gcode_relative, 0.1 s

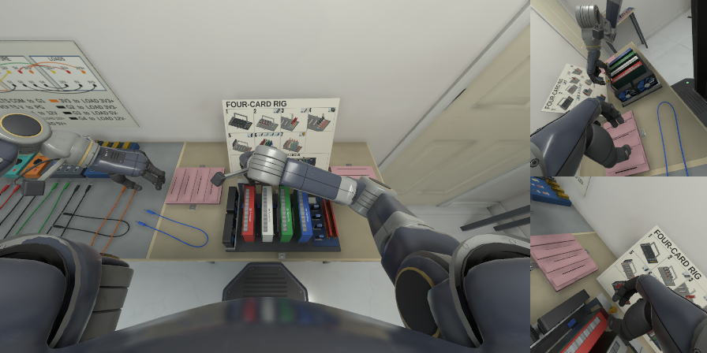R 411 50 154, 0 0 -100, 94 34 0, 26, tips 17 27 124, 25 69 125, 6 69 125, -10 40 62, -21 39 57. L 350 333 209, 0 0 -100, -18 98 0, 39, tips 15 -20 124, 23 -73 125, 7 -74 125, -10 -40 66, -21 -39 59. Base. Head 0 57. Camera 102 2 645, 54 0 -84, 0 -100 0

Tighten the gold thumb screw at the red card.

T1 G91 G1 X2.7 Y-8.1 Z9.7 A0.0 B0.0 C0.0 S47.5
T2 G91 G1 X0.0 Y0.0 Z0.0 A0.0 B0.0 C0.0 S38.6
